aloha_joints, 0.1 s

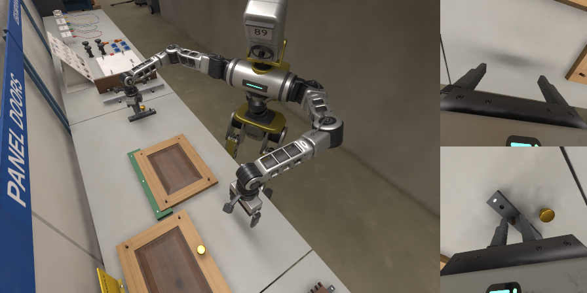R joints 105 101 -114 83 -91 80 -140, 282 -621 40, 0 0 -100, -84 -54 0, 25. L joints 102 25 -113 65 -72 79 8, 565 180 113, 0 0 -100, -46 -89 0, 110. Torso joints 413. Base. Camera 915 279 825, -59 -33 -73, -50 87 1
[1.785, 0.434, -1.966, 1.127, -1.260, 1.387, 0.147, 1.00, 1.830, 1.754, -1.996, 1.440, -1.594, 1.396, -2.442, 0.23, 0.413, 0.000, 0.000, 0.000]

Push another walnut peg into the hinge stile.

[1.785, 0.434, -1.966, 1.127, -1.260, 1.387, 0.147, 1.00, 1.829, 1.754, -1.995, 1.440, -1.594, 1.396, -2.443, 0.00, 0.413, 0.000, 0.000, 0.000]
